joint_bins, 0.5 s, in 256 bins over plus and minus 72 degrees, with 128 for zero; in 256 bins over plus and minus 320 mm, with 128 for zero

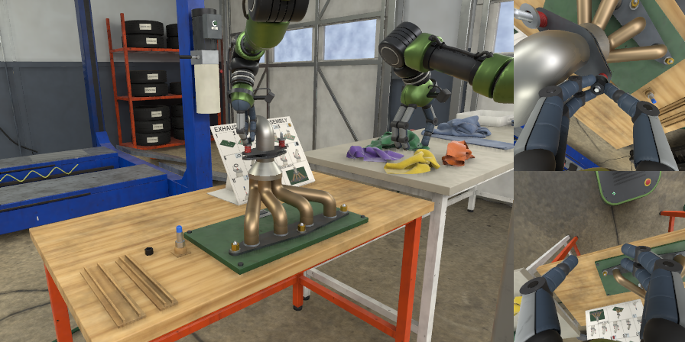R joints 3 -24 132 -42 -109 -96, 290 -300 282, 0 0 -100, 18 98 0, 62, tips 0 -40 145, 12 39 146, -12 39 147. L joints -27 52 30 -12 -108 -27, 650 -56 274, 12 -17 -98, -59 78 -21, 8, tips 0 14 145, 12 -14 146, -12 -10 147. Torso joints 791. Base. Camera -194 572 453, 76 -60 -25, -62 -78 -1

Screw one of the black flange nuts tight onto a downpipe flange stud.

128 128 128 128 128 128 126 128 128 128 128 128 128 128 128 128 124 114 154 104 164 30 0 128 128 128 128 128 128 128 128 128 128 128 128 128
